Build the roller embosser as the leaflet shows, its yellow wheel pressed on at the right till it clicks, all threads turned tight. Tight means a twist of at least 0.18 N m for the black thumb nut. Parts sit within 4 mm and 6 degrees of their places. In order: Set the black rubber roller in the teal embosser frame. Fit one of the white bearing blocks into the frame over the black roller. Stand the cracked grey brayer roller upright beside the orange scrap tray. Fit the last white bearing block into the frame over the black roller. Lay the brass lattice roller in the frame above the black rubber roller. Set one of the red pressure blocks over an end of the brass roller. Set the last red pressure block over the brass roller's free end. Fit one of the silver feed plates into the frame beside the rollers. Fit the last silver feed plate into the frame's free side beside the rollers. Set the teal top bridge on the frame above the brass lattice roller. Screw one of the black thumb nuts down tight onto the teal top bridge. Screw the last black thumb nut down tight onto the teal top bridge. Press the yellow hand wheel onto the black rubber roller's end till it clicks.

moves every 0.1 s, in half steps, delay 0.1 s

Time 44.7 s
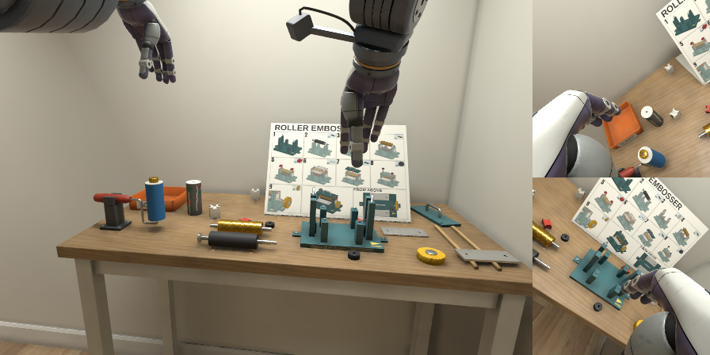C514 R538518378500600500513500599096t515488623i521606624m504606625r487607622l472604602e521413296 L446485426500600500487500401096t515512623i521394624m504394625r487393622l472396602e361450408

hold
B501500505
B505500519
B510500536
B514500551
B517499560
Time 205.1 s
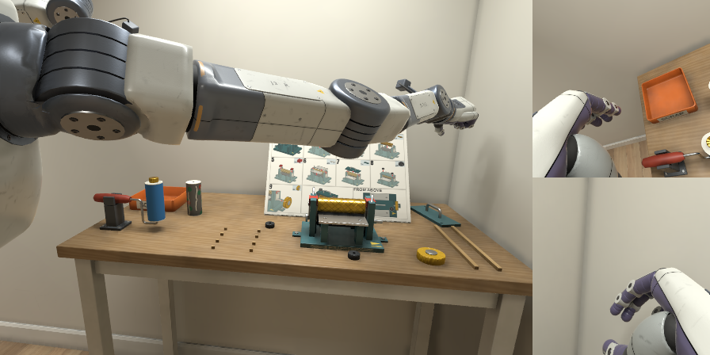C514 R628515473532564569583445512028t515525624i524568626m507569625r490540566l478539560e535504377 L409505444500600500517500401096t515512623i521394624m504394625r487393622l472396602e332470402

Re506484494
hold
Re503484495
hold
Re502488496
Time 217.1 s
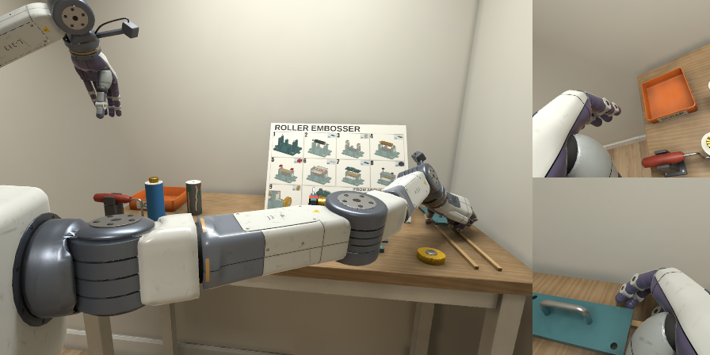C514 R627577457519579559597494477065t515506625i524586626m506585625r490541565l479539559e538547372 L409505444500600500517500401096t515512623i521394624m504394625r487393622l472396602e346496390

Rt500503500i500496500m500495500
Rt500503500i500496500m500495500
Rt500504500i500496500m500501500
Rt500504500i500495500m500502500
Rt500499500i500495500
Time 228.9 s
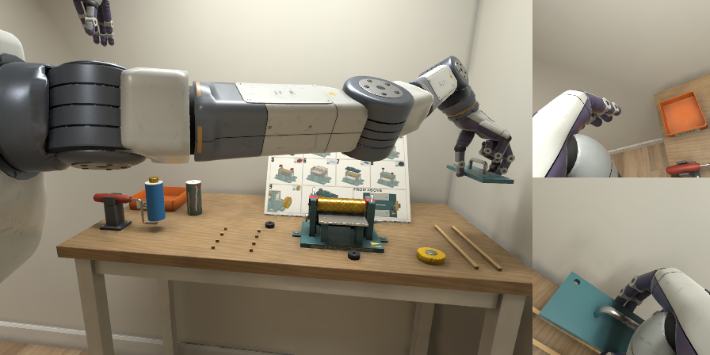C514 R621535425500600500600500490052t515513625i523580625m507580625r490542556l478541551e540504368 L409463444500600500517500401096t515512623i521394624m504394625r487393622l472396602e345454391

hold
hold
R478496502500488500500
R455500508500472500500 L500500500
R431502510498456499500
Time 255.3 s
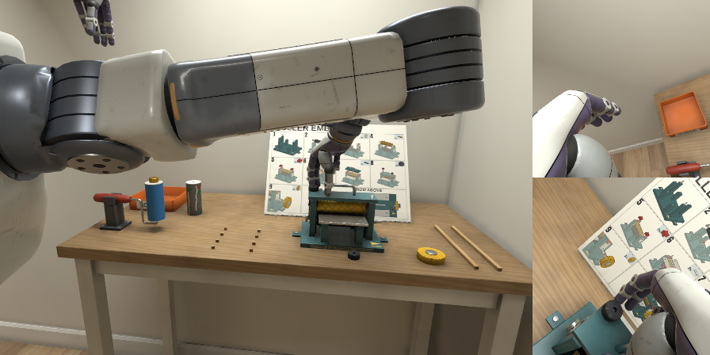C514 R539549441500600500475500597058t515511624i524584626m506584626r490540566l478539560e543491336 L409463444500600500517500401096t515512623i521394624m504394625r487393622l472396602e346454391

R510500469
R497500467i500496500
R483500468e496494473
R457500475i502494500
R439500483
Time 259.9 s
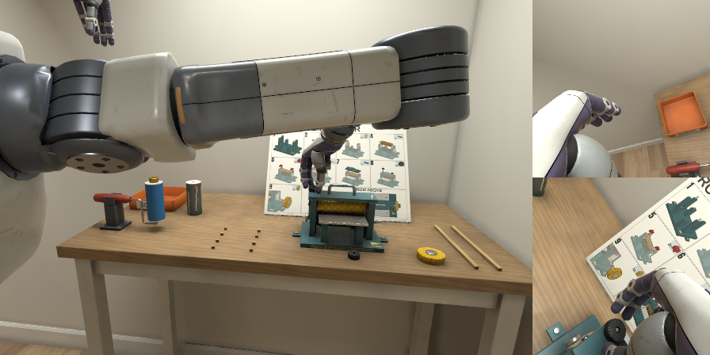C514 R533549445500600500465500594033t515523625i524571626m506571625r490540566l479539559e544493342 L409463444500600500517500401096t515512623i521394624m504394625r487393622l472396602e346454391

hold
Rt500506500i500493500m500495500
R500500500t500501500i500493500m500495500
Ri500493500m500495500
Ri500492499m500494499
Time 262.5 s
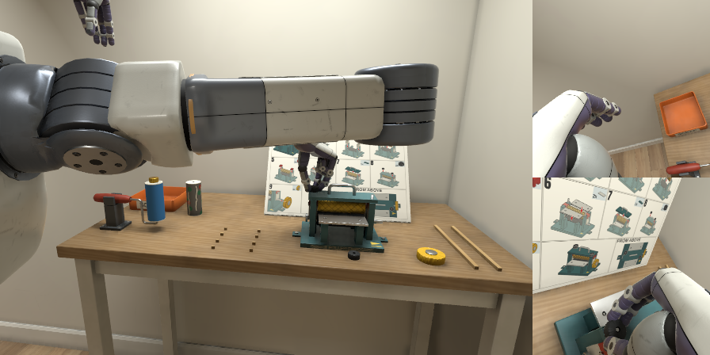C514 R534550445500600500587500550015t516529624i525558626m506560625r490543555l478542551e543499355 L409463444500600500517500401096t515512623i521394624m504394625r487393622l472396602e346454391

Rt498500500i501499500m501501500
Rt498498500i501501500m502503501
Rt498496499i500503499m501505500
Rt498492500i501512499m501511500r500499502l500499501
Rt498492500i500514499m500509500r500496504l501497503
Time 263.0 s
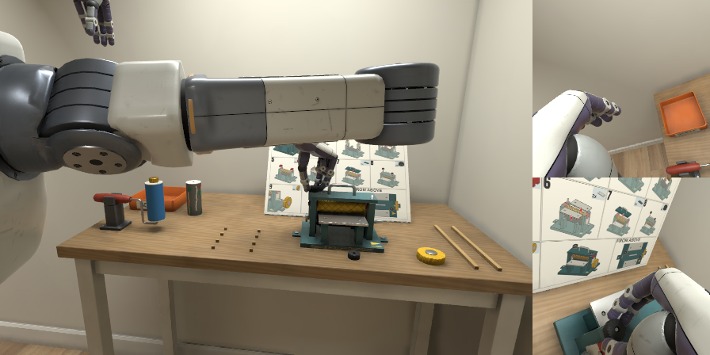C514 R534550445500600500586500550021t516526624i524561626m507563625r490543555l478542551e543499355 L409463444500600500517500401096t515512623i521394624m504394625r487393622l472396602e346454391

Rt499498500i499509499m500504500r500499505l501498505
Rt500502500i499501500m499500500r500499503
R500500500500478500500r500501505l500500502
R497500501500442500500l500500502
R498500499499414502500
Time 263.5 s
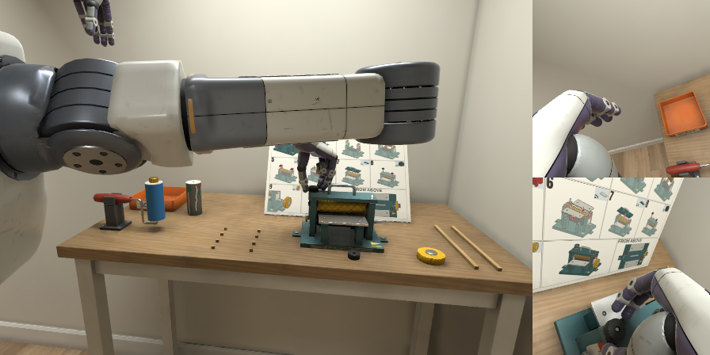C514 R534550445500600500584500555035t515522624i524572625m507571625r490541561l479539556e543498353 L409463444500600500517500401096t515512623i521394624m504394625r487393622l472396602e346454391

R498500499499404502500r500500502l500500502e500458436
R500500500502406501500
R500500500502414501500r500499501l500500502
R502502501502422501500r500499501
R502502501502422501500l501500501
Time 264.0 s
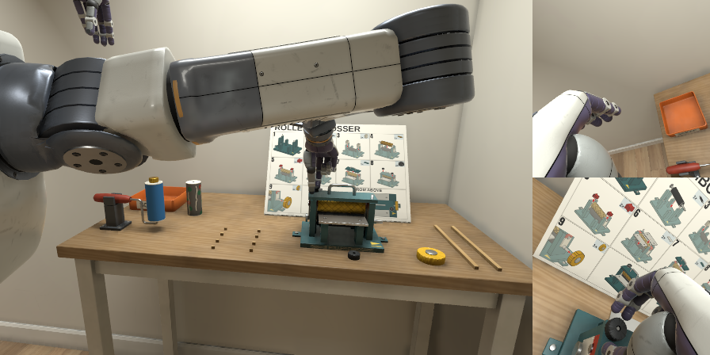C514 R533550445500600499513501599033t515523624i524571625m506571625r490541565l478539559e543489340 L409463444500600500517500401096t515512623i521394624m504394625r487393622l472396602e346454391

R502502501502422501500
R499500502502440501500
R499500502502468501500t499500500
hold
hold
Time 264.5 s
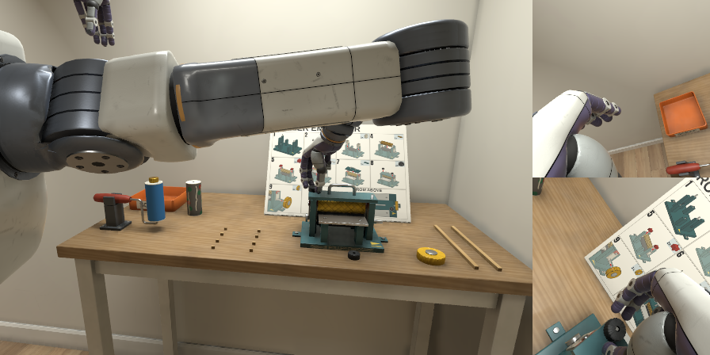C514 R533550445500600500465500594033t515523624i524571625m506571625r490540566l479539559e544492342 L409463444500600500517500401096t515512623i521394624m504394625r487393622l472396602e346454391

hold
Rt500505500i500494500m500495500
hold
Ri500494500m500495500
Rt500504500i500494500m500495500
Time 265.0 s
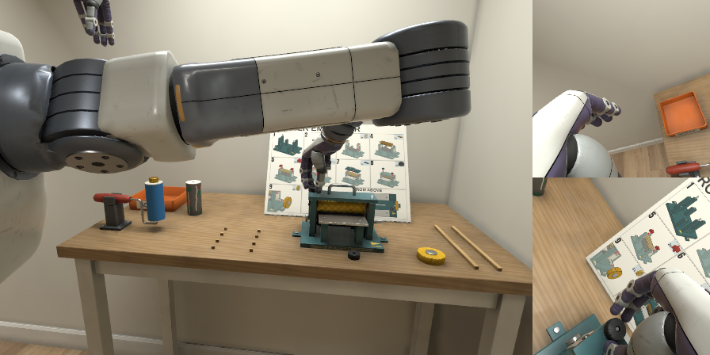C514 R533549445500600500465500594026t515526624i524567626m506567625r490540566l479539559e544492342 L409463444500600500517500401096t515512623i521394624m504394625r487393622l472396602e346454391

Rt500504500i500494500m500495500
Rt500502500i500494500m500495500
Ri499498500m500499500
Rt502516495i498493497m499493496r500500499l500500499
Rt503530488i497486494m499487493r500500497l500500497
Rt504531488m499486493
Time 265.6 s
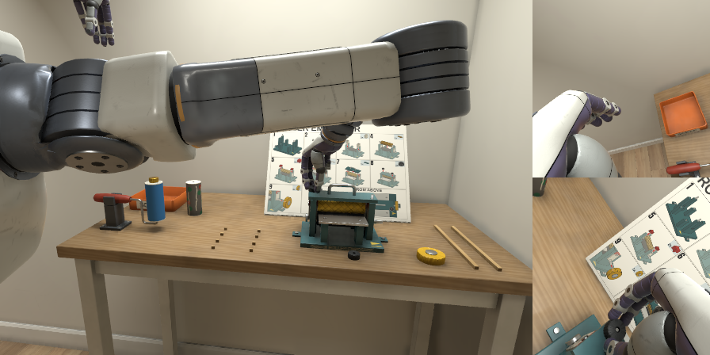C514 R533549445500600500465500594018t515528624i524560626m506562625r490540566l479539559e544492342 L409463444500600500517500401096t515512623i521394624m504394625r487393622l472396602e346454391

R502500501500504500500t503527490i498487495m500488495r500500497l501500497
R502500501500530500500t503526490r500500497
R502502501500558500500r500500497l501501498
R502502501500572500500t503526490m499487494r500500497l500500498
R502500501500574500500
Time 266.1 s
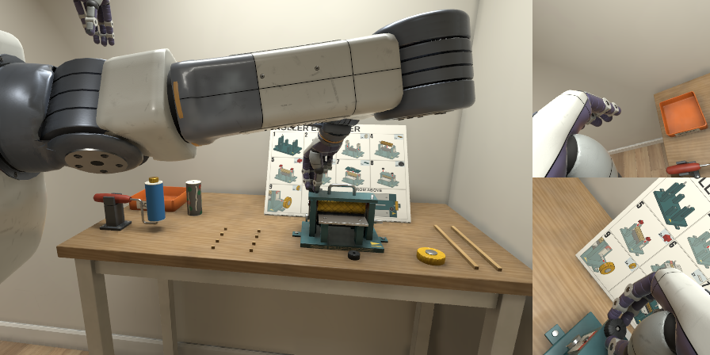C514 R533550445500600500492500600016t514530624i525559625m506562625r491540561l479540555e543488340 L409463444500600500517500401096t515512623i521394624m504394625r487393622l472396602e346454391

R502500501500574500500t505527490m499486494r500501497l500500498
R504500502500550500500t507528489i497487494l500501498
R504500502502522501500i496486494m500485493
Rt508532486i496485494m500484492r499501499l500501499
Rt509535483i496483493m499482491r499501499l500501499
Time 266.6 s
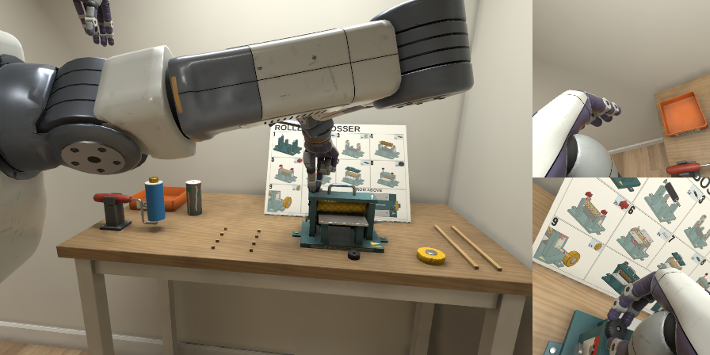C514 R533550445500600500533500594015t512531624i524559625m506562625r491541557l479540552e543487342 L409463444500600500517500401096t515512623i521394624m504394625r487393622l472396602e346454391

Rt509536483m499482491
R504500502498514499500r500501499l500501499
R504500502500550500500
R504500502500582500500
R504500502500596500500
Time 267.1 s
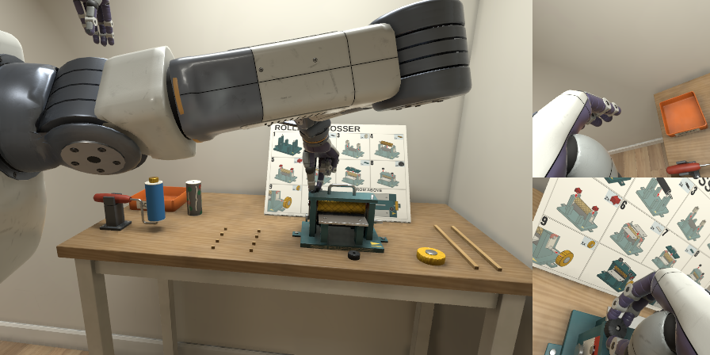C514 R533550445500600500554500584014t513531624i525559625m506562625r490542556l478542551e543490346 L409463444500600500517500401096t515512623i521394624m504394625r487393622l472396602e346454391

R504500502500584500500
R503500499500550500500
hold
Rt512536483i495483492r500501500
hold
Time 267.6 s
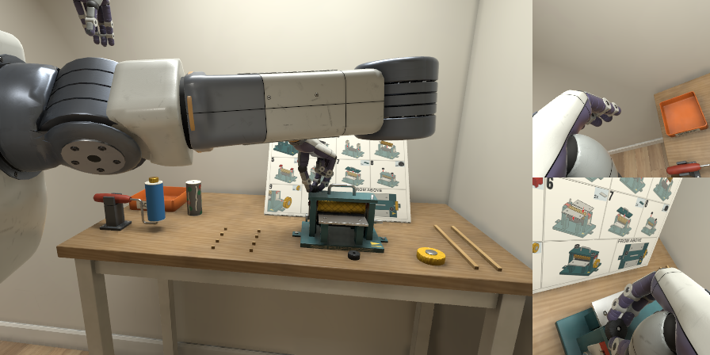C514 R533550445501600501586499551014t510531623i525558625m506562625r490542556l478542551e543498354 L409463444500600500517500401096t515512623i521394624m504394625r487393622l472396602e346454391

Rt511531487i496485494m499484493
Rt505514496i499493498m500493497
Rt500499500i501500500m501501500r500499500
Rt500497500i500502500m501503500
R503500499t500496500i500505500m500505500
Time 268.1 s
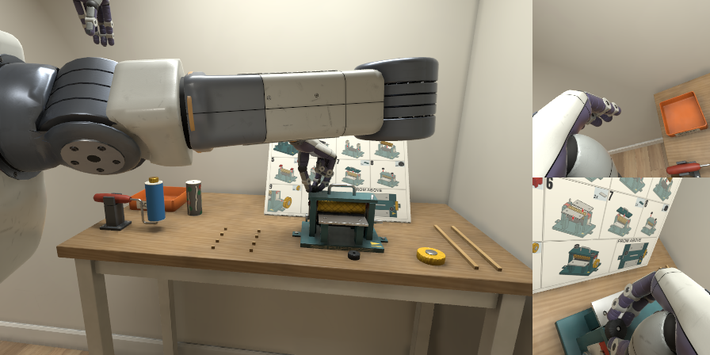C514 R533550445501600501586499551017t511529624i526559625m506563625r490543556l478542551e543498354 L409463444500600500517500401096t515512623i521394624m504394625r487393622l472396602e346454391

Rt502492500i501511500m500510500r500500503l500499503
Rt503493500i500512499m500506500r500499504
Rt503497500i498507500r500497505l501498506
R500500500500498500500i498502500r500499505l500499503
R498500499500472500500r500500504
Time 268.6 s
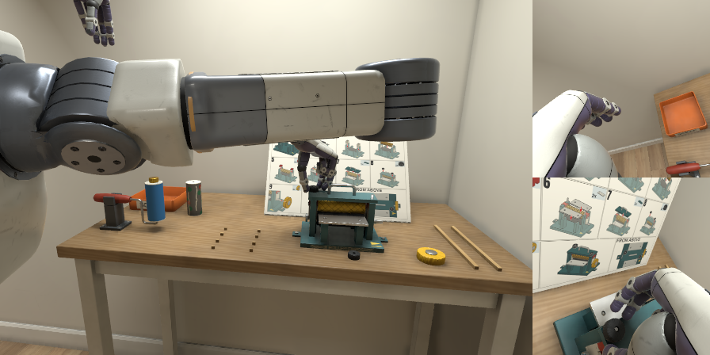C514 R534550445500600500586500550036t514521624i525572625m506571625r490540561l478540555e543498354 L409463444500600500517500401096t515512623i521394624m504394625r487393622l472396602e346454391

R498500499499440502500i499499500r500501503l500500502
R498500499499422502500r500500502
R498500499500416500500t501501500r500500502e497458451
R500500500500416500500l501500502
R502500501502420501500
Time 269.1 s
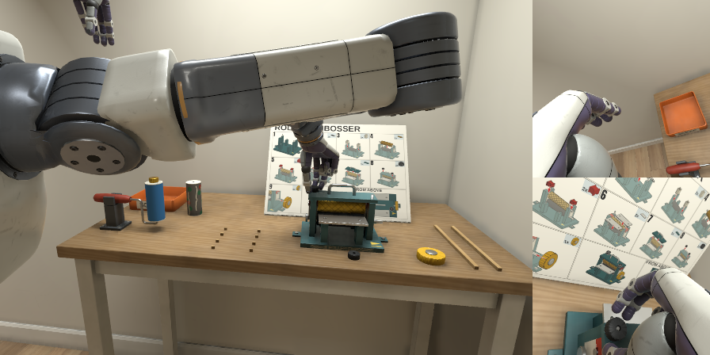C514 R533550445500600499545501589034t515522624i523571625m506571625r490541565l478540558e543487343 L409463444500600500517500401096t515512623i521394624m504394625r487393622l472396602e346454391

R502498501504442502500
R502498501l500499501
R502500501502494501500
hold
R500500500
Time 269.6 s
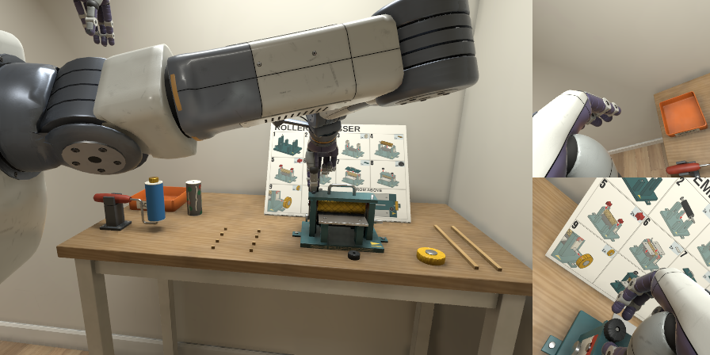C514 R533550445500600500514500599033t515523624i523571625m506571625r490541566l479539560e543486341 L409463444500600500517500401096t515512623i521394624m504394625r487393622l472396602e346454391

Rt500503500i500496500m500496500
hold
Ri500496500m500495500
Rt500503500i500496500m500495500
Ri500496500m500495500
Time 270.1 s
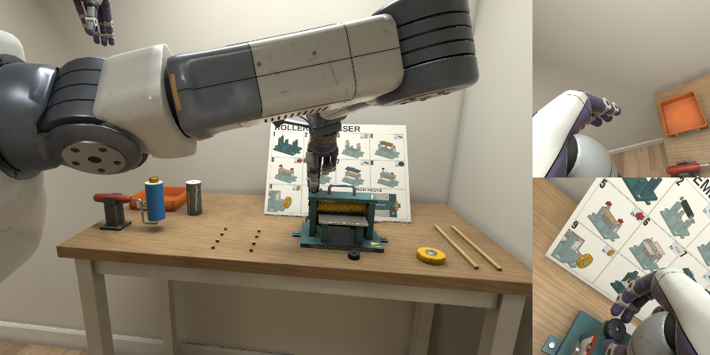C514 R533550445500600501514499599025t515526624i523566625m506565625r490541566l479539560e543486340 L409463444500600500517500401096t515512623i521394624m504394625r487393622l472396602e346454391

Ri500496500m500495500
Rt500503500i500496500m500495500
Rt500498500i500496500m500501500
Rt500501500i500499500m500498499
Rt501517495i499493497m500491496r500500498l500501498
Rt502526491i498489495m499487494r500500497l501500497
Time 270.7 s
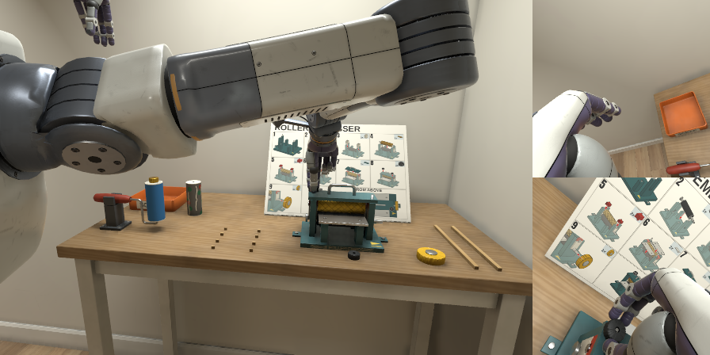C514 R533550445500600501514499599019t515528624i524561625m506561625r490541566l479539560e543486340 L409463444500600500517500401096t515512623i521394624m504394625r487393622l472396602e346454391

Rt502523493l501500497
R500500500500508500500t503524491i498489496m499487494r500500497l501501497
R501500498498538499500r500500497l501500497
R503500499498566499500t504528489i498487495m500486493l500500498
R503500499500580500500t505530487i497485494m500484492r499500497l500500498
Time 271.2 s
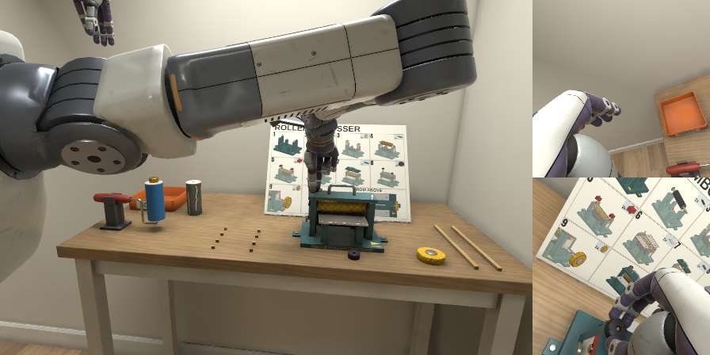C514 R533550445500600500530500595016t513530623i524561624m505561625r491540561l479539555e543486341 L409463444500600500517500401096t515512623i521394624m504394625r487393622l472396602e346454391

R503500499500584500500t508534485i497483493m500482491l500500498
R503500499500586500500t510534485r500501497l500501498
R503500499500578500500t512533485l500501498
R504498497500548500500t514534485i497486494m500481490r500501498
R503498495498518499500t518534485i497488495r499501499l500501499
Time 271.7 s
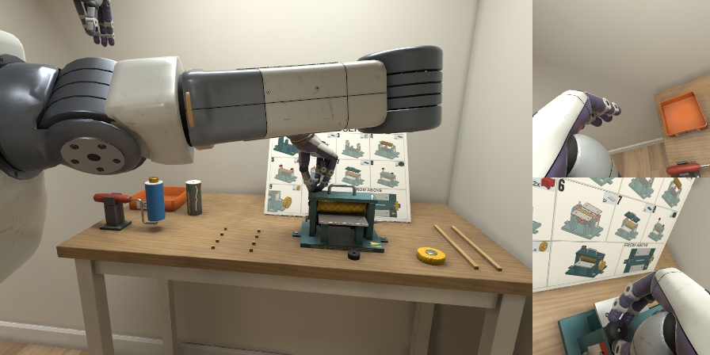C514 R533550446500600501585500552013t505531622i524557623m507561625r490541557l479541552e543497354 L409463444500600500517500401096t515512623i521394624m504394625r487393622l472396602e346454391

hold
Rt519535484m494480489r500501499l500501499
Rt518534485
Rt510517496i498494498m496490496
Rt499500500i500500499m500500501r500499501l500499501
Rt500498500i500502500m501502500
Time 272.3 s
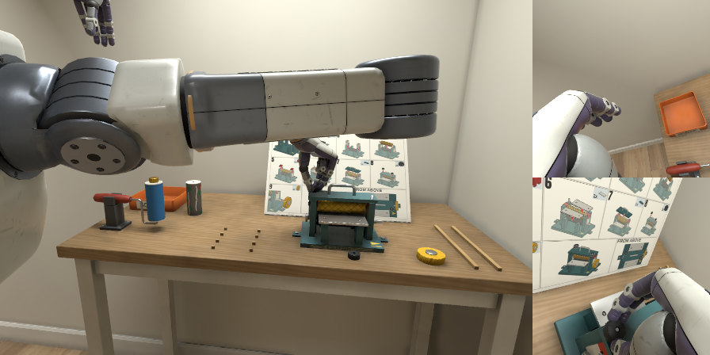C514 R534550445500600500586500551015t507530623i525558624m511561625r490542556l478542551e543497354 L409463444500600500517500401096t515512623i521394624m504394625r487393622l472396602e346454391

Rt500496499i500504500m502504499
Rt503492500i500509501m500509499r500499502l501500501
Rt506493501i500511501m498508500r500500504l501498503
Rt507497502i499509501m496504501r500499503l501499505
R499502502t505500501i498503500r500500506
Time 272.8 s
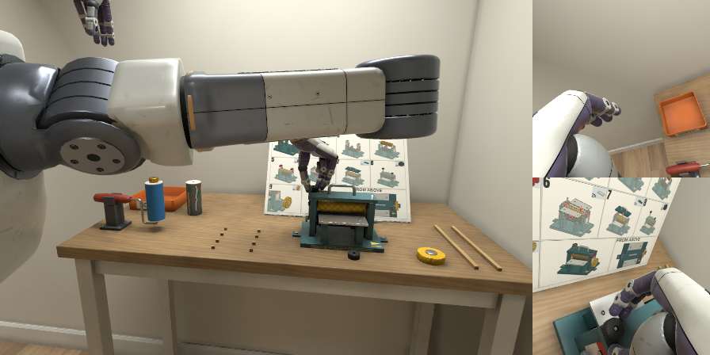C514 R534549445500600500586500550034t510522623i525570625m510571625r490541560l479540554e543497354 L409463444500600500517500401096t515512623i521394624m504394625r487393622l472396602e346454391

R499502502500480500500i499500500m497499500l500500502
R499500502500446500500t502501500l500500502e502464458
R498500499500424500500r500500502
R498500499500418500500m499501500l500500502
R500500500500416500500
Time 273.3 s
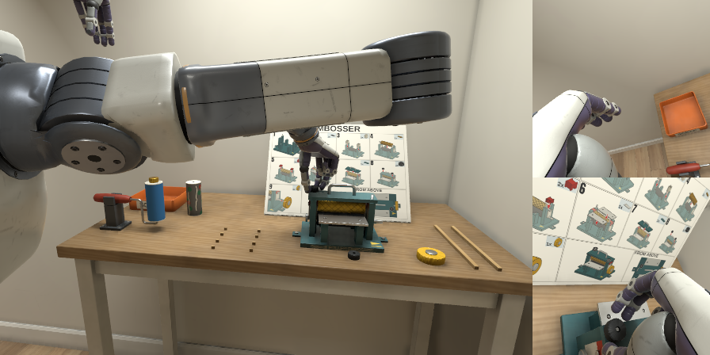C514 R533550445500600500561500579033t515523624i524571625m507570625r490540565l478539558e543489345 L409463444500600500517500401096t515512623i521394624m504394625r487393622l472396602e346454391

R500500500501416503500
R502500501502436501500
R504500502503468499500
L500500500
hold
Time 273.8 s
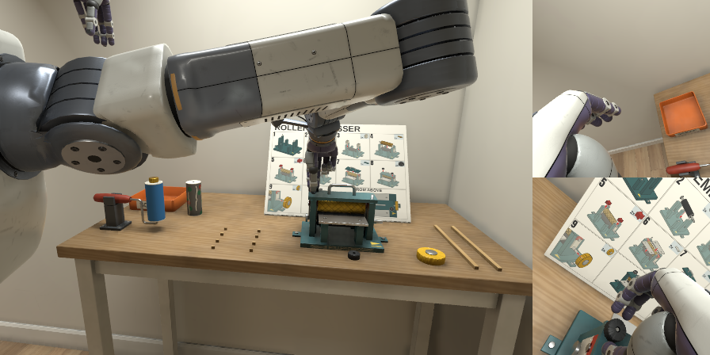C514 R533550445501600500513500599033t515523624i524571625m506571625r490540566l478539559e543486341 L409463444500600500517500401096t515512623i521394624m504394625r487393622l472396602e346454391

R500500500
Rt500504500i500496500m500496500
hold
Rt500504500i500496500m500495500
Rt500504500i500496500m500495500
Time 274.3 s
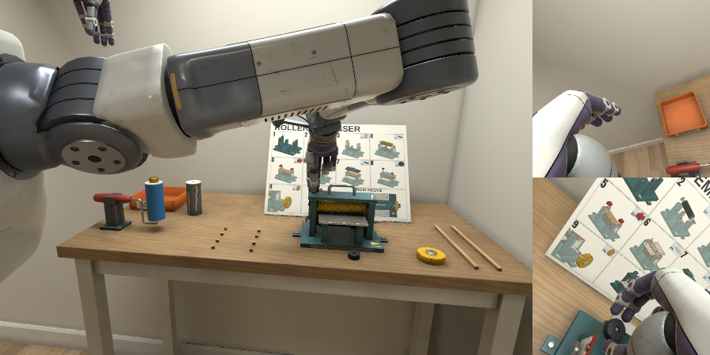C514 R533550445500600500513500599026t515526624i524567625m506567625r490540566l478539559e543485341 L409463444500600500517500401096t515512623i521394624m504394625r487393622l472396602e346454391

Rt500504500i500496500m500496500
Rt500499500i500496500m501495500
Ri500496500m501495500
Ri500495500m501500500
Ri500495500m500501500
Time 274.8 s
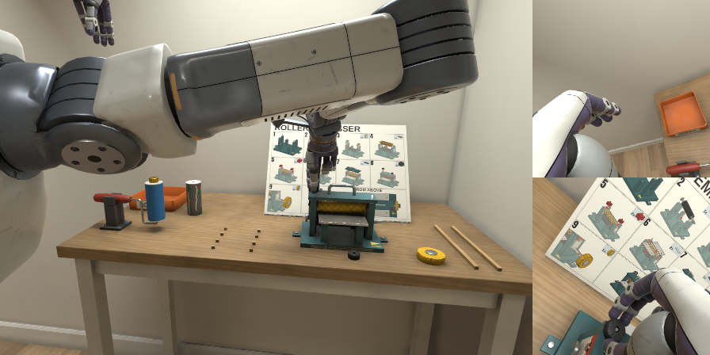C514 R533549445501600500513500599021t515526624i524561625m507562626r490540566l478539559e543485341 L409463444500600500517500401096t515512623i521394624m504394625r487393622l472396602e346454391

Rt500501500i499499500m499499500
Rt501515496i498494497m499492497r500500499l501500499
Rt502524493i498490496m499488495r500500497l501500497
R501500498500506500500t501520494
R501500498499532502500t502522493i498489496m499488495r500500497l501500497
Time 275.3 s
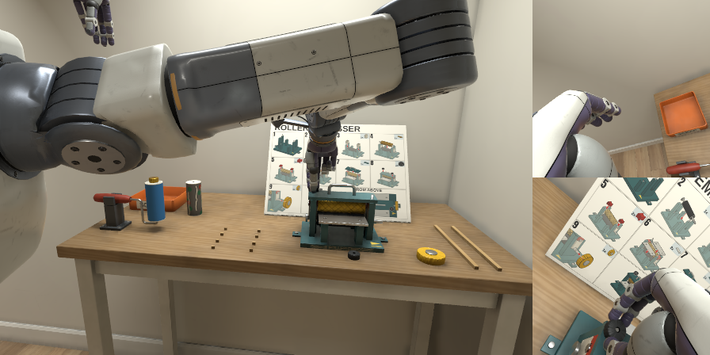C514 R533550445500600500513500599017t516529624i524559625m506561625r490540564l479539557e543486341 L409463444500600500517500401096t515512623i521394624m504394625r487393622l472396602e346454391

R501500498499562502500t502526491i497487495m499486494r500500497
R501500498500578500500t503525491r500500497l500500498
R503500499501584498500t506525491r500500497l500500498
R505500498500584500500t510528489i497487494m500483491r500500497l500500498
R506500497500582500500t514532486i497487494m499479489l500501498
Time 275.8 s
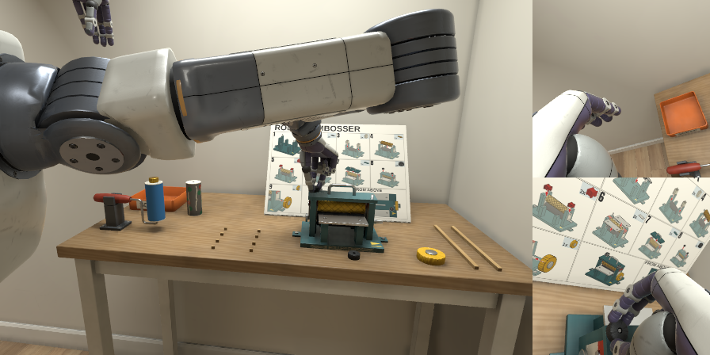C514 R533550446500600501571500571014t505531623i524556624m506562626r491540559l479540553e543491349 L409463444500600500517500401096t515512623i521394624m504394625r487393622l472396602e345454391

R507500495498558499500t517534485i497486494m499478489r499501498
Rt521534484l500501499
Rm501481490l500501499
Rt520535484i496484493m495480490r500501499
hold
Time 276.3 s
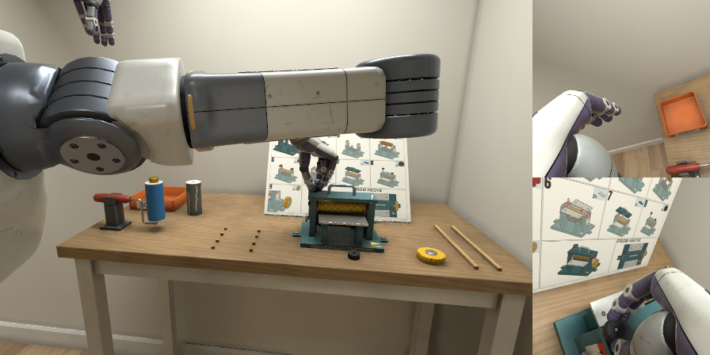C514 R534550445501600500586499551013t507532623i526558625m507560625r490541557l478541551e543497354 L409463444500600500517500401096t515512623i521394624m504394625r487393622l472396602e346454391

Rt512520494i497490496m500489495
Rt500501500i498499500m506503501r500499500
Rt499497500i499501500m506507502
Rt498496499i499502499m503508501
Rt501492499i500509499m503512500r500500502l500499501
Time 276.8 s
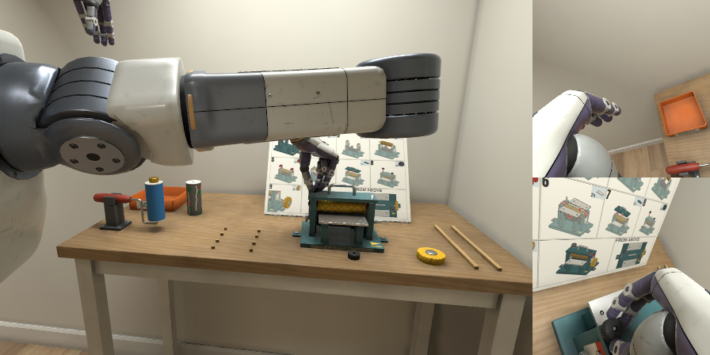C514 R534550445501600500586499551017t507529623i526561626m508560625r490540557l478541551e543497354 L409463444500600500517500401096t515512623i521394624m504394625r487393622l472396602e346454391

Rt505491501i498512500m501512500r500501504l500499504
Rt507495501i498508500m498507500r500500505l500499503
Rt505499501i498503500m497501500l501499505
R500500500500486500500l501499504
R499500502500454500500t502501501r500500502l501499504
